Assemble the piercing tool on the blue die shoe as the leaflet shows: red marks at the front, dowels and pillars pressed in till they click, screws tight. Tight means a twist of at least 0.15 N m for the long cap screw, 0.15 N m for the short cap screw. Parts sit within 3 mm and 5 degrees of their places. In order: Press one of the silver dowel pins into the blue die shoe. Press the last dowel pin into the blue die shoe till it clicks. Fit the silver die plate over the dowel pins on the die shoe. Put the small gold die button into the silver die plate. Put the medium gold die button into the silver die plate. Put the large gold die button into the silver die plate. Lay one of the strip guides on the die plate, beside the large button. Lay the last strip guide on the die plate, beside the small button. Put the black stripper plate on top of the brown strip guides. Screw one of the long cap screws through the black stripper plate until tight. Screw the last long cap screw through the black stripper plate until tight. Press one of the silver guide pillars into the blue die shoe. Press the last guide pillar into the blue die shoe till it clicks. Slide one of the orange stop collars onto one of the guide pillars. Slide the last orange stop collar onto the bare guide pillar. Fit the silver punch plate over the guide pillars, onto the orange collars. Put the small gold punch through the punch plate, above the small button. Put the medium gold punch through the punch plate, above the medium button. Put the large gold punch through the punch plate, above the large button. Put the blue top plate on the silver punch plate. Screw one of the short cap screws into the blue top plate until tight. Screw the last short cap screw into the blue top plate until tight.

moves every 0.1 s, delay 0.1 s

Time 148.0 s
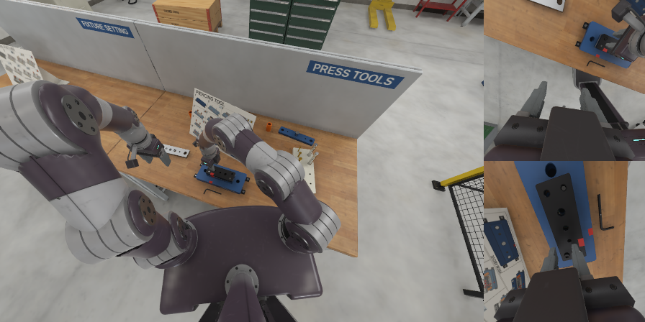C560 R460693351501600501464501407030e490583318 L414640329500600500599500483066e435536282

R551500483499458500500
R553500483500457499500
R553500482500456499500
R553500482500456499500
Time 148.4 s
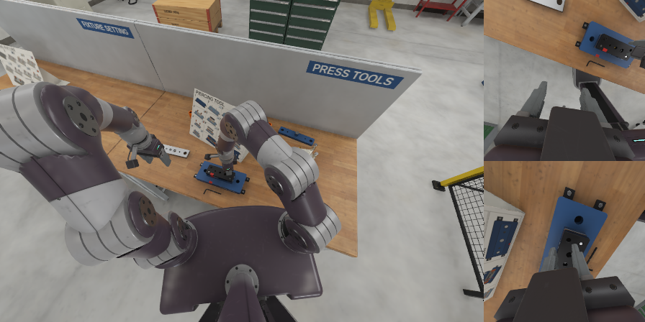C560 R481693345500600501525501403030e499574319 L413640329500600500599500483066e435536282

R553500483500456499500
R553500484500456499500
R553500487500457499500
R553500491499457499500
